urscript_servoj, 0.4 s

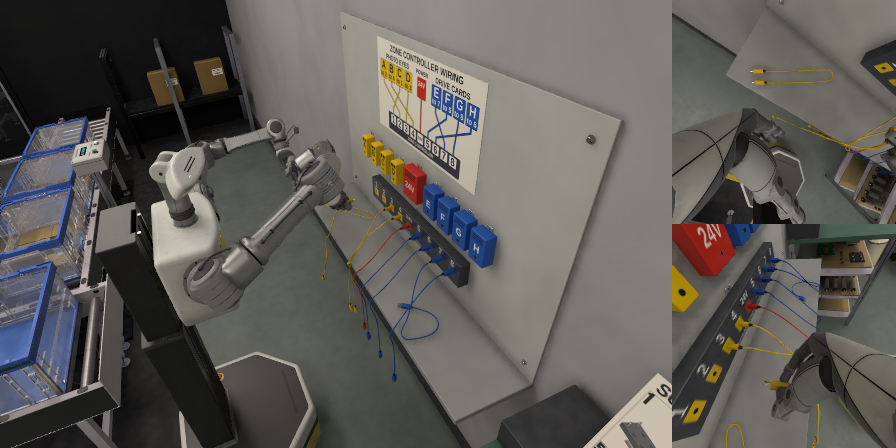R joints 114 6 -95 66 -89 87 11, 605 194 964, 57 32 -76, -5 -91 -42, 0, tips 18 38 122, 20 60 123, 7 48 68, -11 46 60. L joints 11 86 -5 92 -61 89 -108, 463 408 990, -23 -89 -38, -37 -28 89, 104, tips 9 10 133, 25 -112 135, 6 -113 135, -11 -113 131. Torso joints 630. Base. Camera 160 -1030 1856, 24 76 -60, 93 -37 -10
servoj([1.9980, 0.1020, -1.6527, 1.1435, -1.5611, 1.5146, 0.1972]) # right
rq_move(255) # right
set_thumb([0.018, 0.038, 0.122]) # right
set_index([0.020, 0.060, 0.123]) # right
set_middle([0.007, 0.048, 0.068]) # right
set_ring([-0.011, 0.046, 0.060]) # right
servoj([0.1856, 1.5082, -0.0886, 1.6117, -1.0572, 1.5530, -1.8922]) # left
rq_move(0) # left
set_thumb([0.009, 0.010, 0.133]) # left
set_index([0.025, -0.112, 0.135]) # left
set_middle([0.006, -0.113, 0.135]) # left
set_ring([-0.011, -0.113, 0.131]) # left
set_torso([0.630])
set_base([0.000, 0.000, 0.0000])

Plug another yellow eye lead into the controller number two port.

servoj([1.8969, 0.0210, -1.6971, 0.8211, -1.6068, 1.4390, -0.0327]) # right
rq_move(254) # right
set_thumb([0.021, 0.060, 0.112]) # right
set_index([0.023, 0.041, 0.111]) # right
set_ring([-0.011, 0.045, 0.061]) # right
servoj([0.1834, 1.5087, -0.0869, 1.6121, -1.0559, 1.5531, -1.8930]) # left
set_middle([0.007, -0.113, 0.135]) # left
